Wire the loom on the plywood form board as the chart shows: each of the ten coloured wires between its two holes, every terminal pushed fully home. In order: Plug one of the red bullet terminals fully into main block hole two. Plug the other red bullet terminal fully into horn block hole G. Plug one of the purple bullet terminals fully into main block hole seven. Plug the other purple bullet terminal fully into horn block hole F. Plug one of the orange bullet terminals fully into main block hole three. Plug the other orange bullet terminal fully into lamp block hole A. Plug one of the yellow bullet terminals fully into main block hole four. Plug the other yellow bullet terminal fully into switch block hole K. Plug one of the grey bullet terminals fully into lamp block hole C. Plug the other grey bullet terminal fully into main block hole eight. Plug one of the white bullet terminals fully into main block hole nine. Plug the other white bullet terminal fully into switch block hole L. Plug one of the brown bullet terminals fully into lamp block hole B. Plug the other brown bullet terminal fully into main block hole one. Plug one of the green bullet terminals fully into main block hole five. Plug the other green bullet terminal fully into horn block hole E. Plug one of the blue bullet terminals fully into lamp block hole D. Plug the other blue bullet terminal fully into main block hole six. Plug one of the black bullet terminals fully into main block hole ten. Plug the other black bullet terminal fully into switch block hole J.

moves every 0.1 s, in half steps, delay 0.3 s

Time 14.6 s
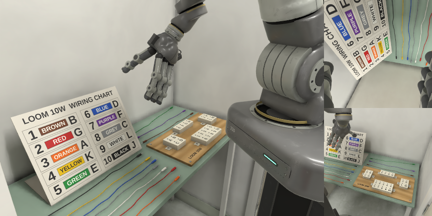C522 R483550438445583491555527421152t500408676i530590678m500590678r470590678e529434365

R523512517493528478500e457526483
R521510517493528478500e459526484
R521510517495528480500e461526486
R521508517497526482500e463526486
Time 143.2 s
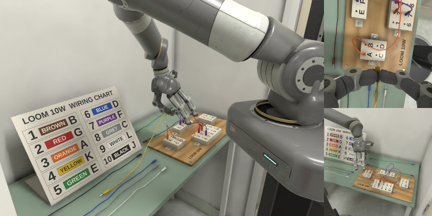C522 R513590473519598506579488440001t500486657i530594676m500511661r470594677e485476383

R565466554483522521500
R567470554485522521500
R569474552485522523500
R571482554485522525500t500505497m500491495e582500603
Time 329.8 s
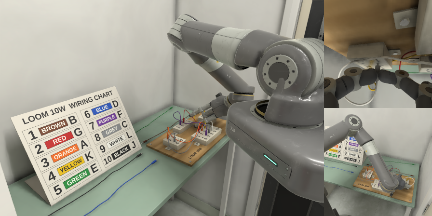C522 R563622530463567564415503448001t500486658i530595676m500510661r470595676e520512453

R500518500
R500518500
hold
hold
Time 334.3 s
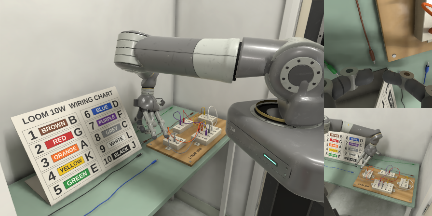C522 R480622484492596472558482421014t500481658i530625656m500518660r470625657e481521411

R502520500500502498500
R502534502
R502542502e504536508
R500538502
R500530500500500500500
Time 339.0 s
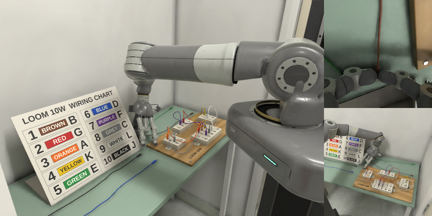C522 R473633492491596472550480416002t500486658i530602672m500511660r470601673e486529420

Rt500501499i500499500m500499499r500499500
Rt500499500i500499500m500501500
Rt500497500m500502500
Rt500496500m500504500
Rt500495500m500505500
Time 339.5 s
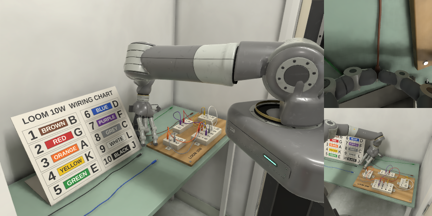C522 R473633492491596472550481416002t500486658i530603672m500511660r470602672e486529420

Rt500495500i500507496m500507500r500510494
Ri500514491m500505500r500517490
Ri500519487r500517489
Ri500513491r500512491
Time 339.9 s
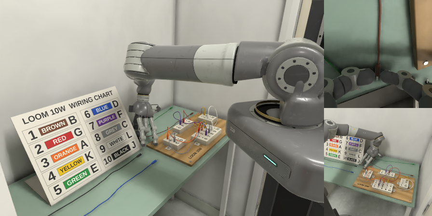C522 R473633492491596473550481416011t500481658i530604671m500516660r470603671e486529420

R500498500i500508493r500506495
R502490502i500503497r500503497
R504478504r500505496
R506462504i500505496r500504496
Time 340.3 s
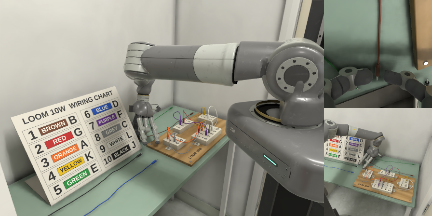C522 R473633492491596473550481416016t500479658i530623658m500519661r470618662e486529420

R506454504i500505496
R504458506
R504472504i500503497e498490500
R502486502
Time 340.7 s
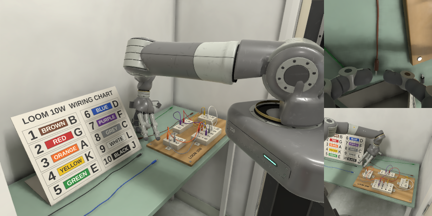C522 R474626493491596473550481416017t500479658i530622660m500519661r470624658e485524420

hold
hold
R500500500
R500498500500502500500m500499499
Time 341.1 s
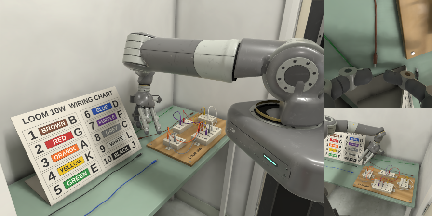C522 R475622494491596473550481416017t500479658i530625657m500519661r470625657e485523419

R500484498502514496500t500502499i500497503m500496498r500497503
R500470498504528492500t500501500i500500501m500499500r500501500
R500462498505536490500t500502499i500498502m500497499r500498502
R502462498505536490500t500503499i500495504m500496499r500494505
R502464498503536490500t500501500i500501499m500500501r500500499
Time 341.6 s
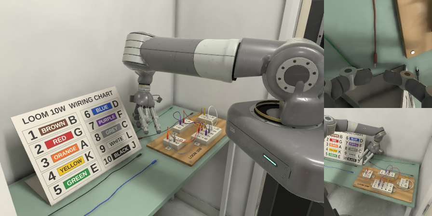C522 R475620494491596474544481412014t500479658i530624657m500517659r470624658e484520417

R504464496503536488500i500504497m500502501r500505496
R506464496503534488500i500505496r500507494
R506462496501534488500i500504497r500503497
R506464494499536490500r500504496
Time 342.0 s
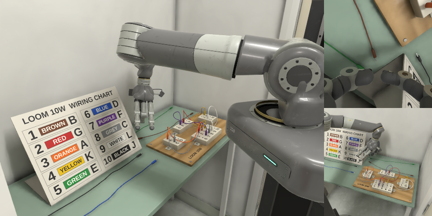C522 R475612493491598480516481403011t500481657i530620662m500515660r470618663e482514412

R508466494499536490500r500502498e497482488
R510466493499534488500
R511466491499534488500
R513466491497536490500
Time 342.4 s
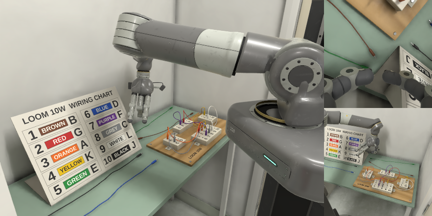C522 R477604492494598483487482402013t500481658i530624657m500517660r470623658e481508409

R515468491495536490500
R517470491495536490500
R519472489495534490500
R521472485494534492500
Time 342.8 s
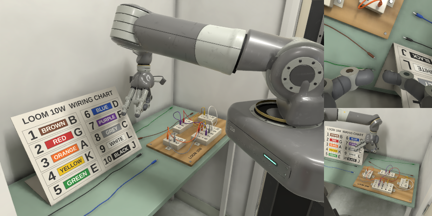C522 R479596490497598482460483410013t500481658i530624658m500517660r470625657e481503407

R523476485494536492500
R525478485492536492500
R525482483490534491500e508484504
R527486484490536491500e508486504
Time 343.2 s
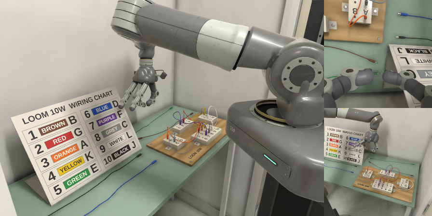C522 R484590488499598479436483425013t500481658i530624658m500517660r470625657e483497407

R529488482490536493500e508484506
R531494482490534493500
R533502482490536493500
R529510484490536495500
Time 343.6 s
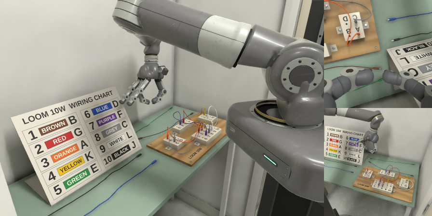C522 R489586484498596473417484447013t500481658i530624658m500517660r470625657e484493407

R527516488490536497500
R523524489488536497500
R518530493488534497500
R512534499488534497500
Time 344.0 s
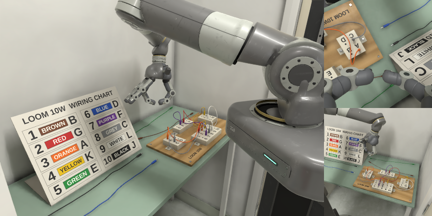C522 R496587480494594468405484473013t500481658i530624658m500517660r470625657e486491410

R504536502490536499500
R500536506490536501500
R498534508490536501500e516516533
R493534512490536501500
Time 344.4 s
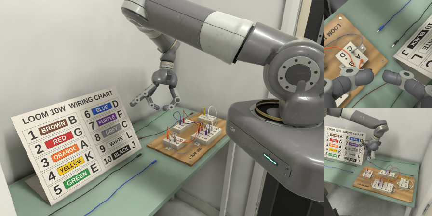C522 R499594479486592462401485501013t500481658i530624658m500517660r470625657e490492417

R489532511490536501500
R487530513490536503500
R487530515492536506500
R485530515492536506500
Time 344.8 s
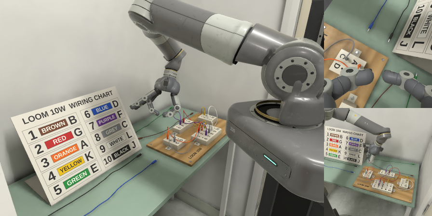C522 R498602481475588460405486530013t500481658i530624658m500517660r470625657e494495425

R483528515492536506500
R483528515492536506500
R483526517492538508500e513510519
R481526517494538508500
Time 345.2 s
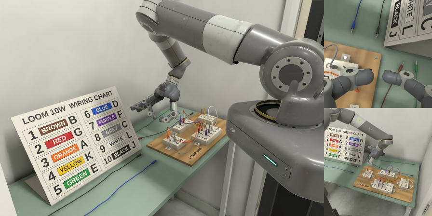C522 R494609484461584463418487555013t500481658i530624658m500517660r470625657e498497431

R483526517494536508500
R481524515493536510500
R481522517495538510500
R479522519495536510500
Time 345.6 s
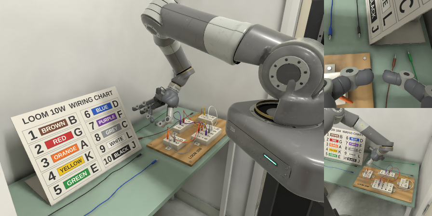C522 R490614488448580470437487577013t500481658i530624658m500517660r470625657e501499435

R479522517495534510500
R479522519498528506500e498512502
R479520517500518504500e494516500
R485512509500508502500
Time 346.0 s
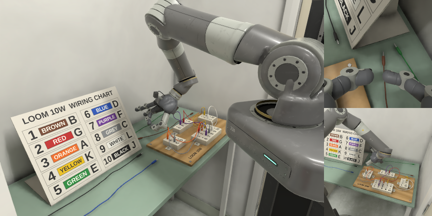C522 R485620492436575483462488591013t500481658i530624658m500517660r470625657e503500438

hold
R502500500
hold
R498502498
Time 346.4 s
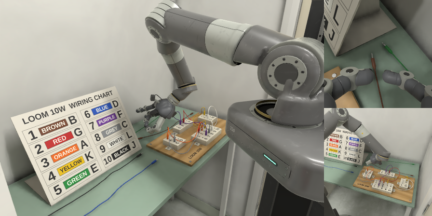C522 R481623496432573490473488596013t500481658i530624658m500517660r470625657e503502438

R492506498
R486514495
R476526491
R469536488
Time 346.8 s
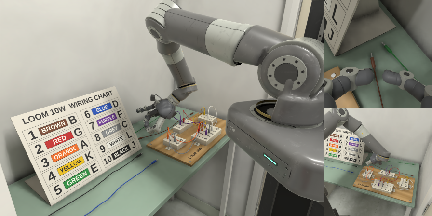C522 R481623495432573490473488596013t500481658i530624658m500517660r470625657e502503438

R471538488
R480532493
R492524496
R498516500
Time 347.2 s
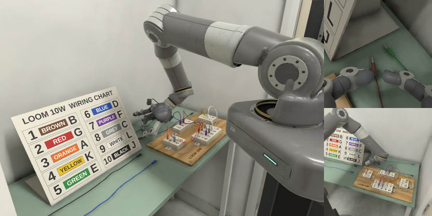C522 R476630493432573490473488595013t500481658i530624658m500517660r470625657e500508437

R500508500
R500504500
hold
R502504500
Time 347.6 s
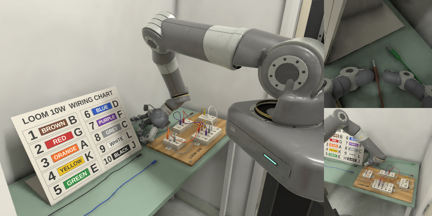C522 R474634493432573490473488595013t500481657i530624658m500517660r470625657e500510437

Rt500499501
hold
Rt500503501m500496500
Rt500504501m500495500
Rm500495500
Rt500504501m500495500
Rm500495500
Rt500503501m500495500
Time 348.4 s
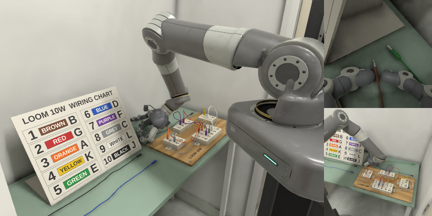C522 R474634492432573490473488595007t500484657i530624658m500514660r470625657e500510437

Rt500500499m500497498
Rt500503497i500498502m500492494r500494505
Rt500506495i500494505m500487491r500493506
Rt500508495i500490508r500493506
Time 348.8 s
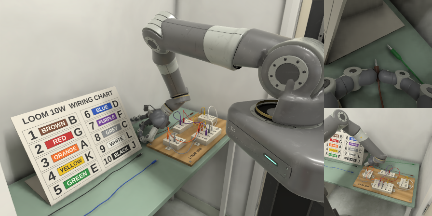C522 R474634493432573490473488595002t500486658i530624658m500511661r470625657e500510437

Rt500509495i500491507m500486492r500492506
R500502500500500500500i500492506r500492506e496508498
R500498500i500492505
R500488496i500492505r500492506
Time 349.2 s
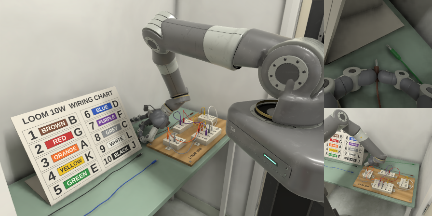C522 R474634493432573490473487595002t500485658i530617664m500510660r470622660e500510437

R500478496i500492505r500492506
R500470498t500508496i500492505m500489494r500492505
R500466498t500506497i500493504m500493497r500492505
R500472498t500505497m500495497r500492505
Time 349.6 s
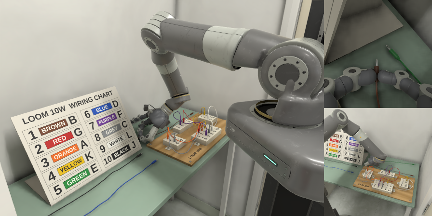C522 R474632493432573491473487595002t500485658i530607670m500510660r470614665e499509436

R498480500m500494497r500492505
R500492500i500498501r500492505
Rr500492504
hold
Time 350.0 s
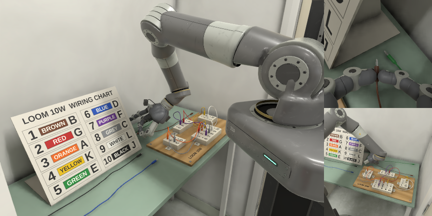C522 R474626492432573490473487595002t500485658i530600675m500510660r470605671e499504435

hold
R502492504500498498500i500499500r500497501
R504484508500496496500t500505497
R505470514500494494500i500499500m500493496
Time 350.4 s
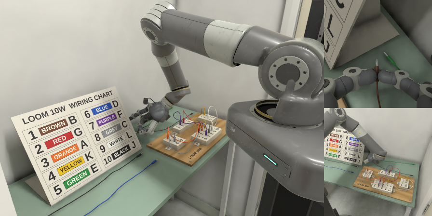C522 R474626492432573490473488595002t500485658i530599675m500510660r470597676e499503435

R509462519500492492500i500498501e498486494
R511458523501488490500
R509462523503484488500
R509468523505480484500
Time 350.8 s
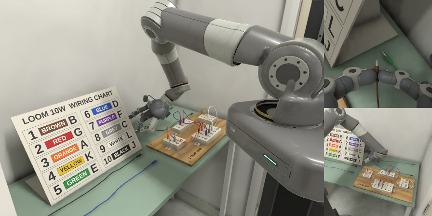C522 R475621495435575488469488594002t500485658i530597675m500510660r470594676e499501434

R507474518507474482500
R505478516509470480500
R507482516509470480500
R507482516511470481500
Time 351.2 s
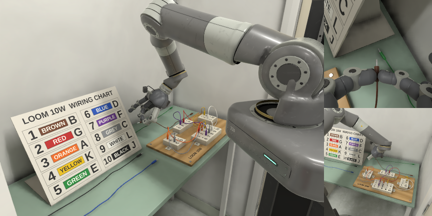C522 R477613499445582482456490589002t500485658i530596676m500510660r470594676e499499433

R507482516513470483500
R505482516513470483500
R507482516515470483500t500506496i500499500
R507482516517468485500m500493497
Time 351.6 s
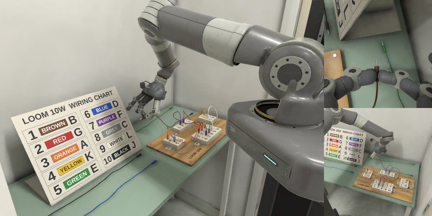C522 R479609503462590478435491575002t500485658i530596676m500510660r470594676e496501431

R507482514517468485500e477514477
R507482514517470487500m500492496
R503484516519470489500t500506496m500490494
R503486514519470489500t500505497m500491495
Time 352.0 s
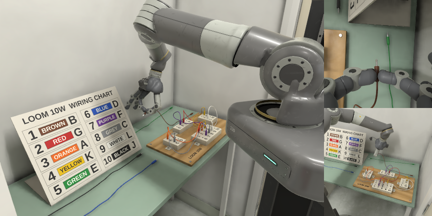C522 R481605507478596482418492557001t500486658i530594676m500510661r470594676e493503427

R501488512519468489500
R497488510521468491500m500492495
R497490510520468493500
R499490510520468495500m500491495
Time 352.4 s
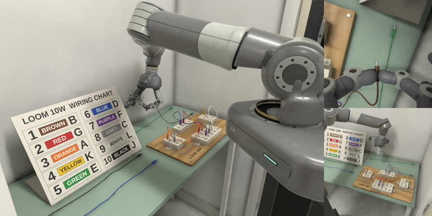C522 R482602510490599492407493535001t500486657i530594676m500511661r470594676e488505421

R497490510520470495500t500506497m500490494
R495490510520470497500t500505497m500491495
R498490508520468499500m500492495e480516465
R500490508520468499500m500491495e482512465
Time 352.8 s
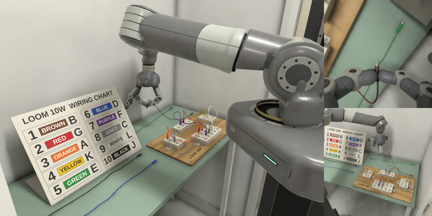C522 R482600513494600505401494510001t500486657i530594676m500511661r470594676e483506413

R497490510520468501500t500506497m500490494e486508469
R495490510520468503500t500505497i500499500m500491494
R497492510520468503500t500506497m500489494
R495488512520468503500t500507496i500501500m500488493
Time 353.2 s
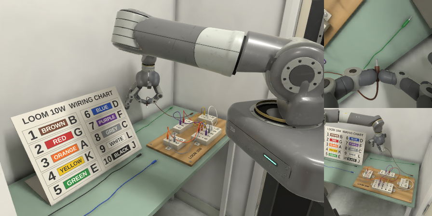C522 R481598515492598518401495485001t500486657i530594676m500511661r470594676e480508406

R493484512520468505500t500508495i500501500m500486491
R487478513520468509500t500507496m500488493
R483474515518468509500t500508495m500486491
R477468517516468509500t500509494m500485490
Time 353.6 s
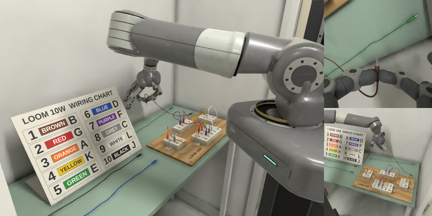C522 R480595518483594529408496460001t500486657i530595676m500510661r470594676e478508402

R475466519515466511500t500508495m500486491e507486512
R475466519513468513500t500509495m500485490e511488523
R477468517511470513500t500510494m500483489
R481476513509478511500
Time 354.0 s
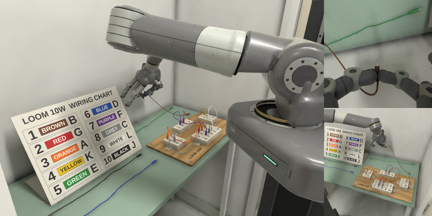C522 R475589522469588535421497439001t500486657i530595676m500510661r470594676e479505403

R489484509506486506500t500511494m500482489
Rt500509495m500484490
R500498500500498502500t500506497i500499500m500489494r500499500
Rt500505497m500491494
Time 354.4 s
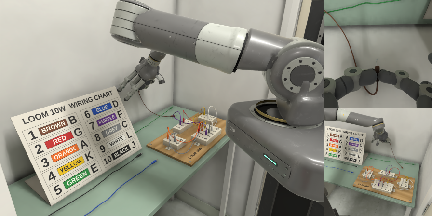C522 R470583525455582535435497424001t500486657i530595676m500510661r470594676e482502407

hold
R502500496502502500500m500491495r500501500
R521500481502516502500
R542498460504530504500
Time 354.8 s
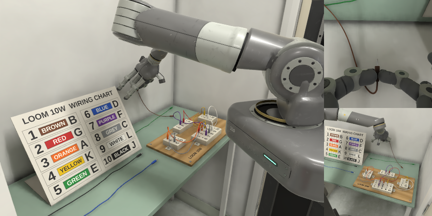C522 R470582525454582534436496423001t500486658i530594677m500510661r470593676e482502408

R559494441506536506500i500501500m500490494e475492420
R568494432506536506500t500507496m500488493e475494410
R570498428506536504500t500508496m500487492e479496409
R568502426506536502500t500509495m500485491e483498407
